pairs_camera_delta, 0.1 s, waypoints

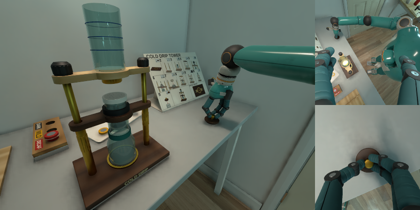R 231 40 540, -5 82 57, 96 -11 24, 7, tips 0 -13 144, 12 10 145, -12 13 146. L -125 -367 16, 69 68 24, 9 25 -96, 126, tips 0 75 145, 12 -74 147, -12 -74 147. Base. Head -9 24. Camera 1052, 0 -91 -41

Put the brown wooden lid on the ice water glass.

R: position x=+0 y=+0 z=+0 rotation rx=+0.2 ry=-0.4 rz=+0.3 grip=-7 thumb thumb_x=+0 thumb_y=+11 thumb_z=-5 index index_x=+0 index_y=-7 index_z=-3 middle middle_x=+0 middle_y=-12 middle_z=-5 | L: position x=+0 y=+0 z=-1 rotation rx=+0.1 ry=+0.5 rz=-0.1 | base forward=+0 left=+0 turn_left=+0.0 | head pan=-0.3 tilt=+0.0
